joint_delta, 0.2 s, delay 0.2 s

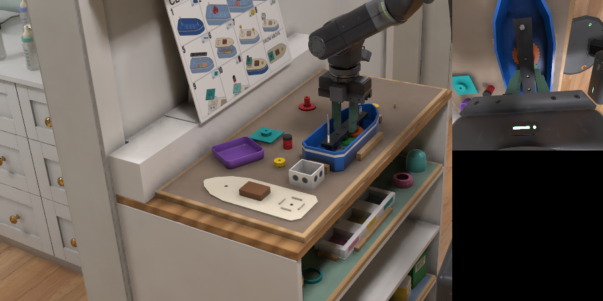R joints 17 28 95 0 58 80, 454 -193 72, 0 0 -100, -99 13 0, 27. Torso joints 366. Base. Camera -49 1303 857, 43 -77 -47, -89 -44 -8

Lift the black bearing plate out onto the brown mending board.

R500475478500547500473 B500500500
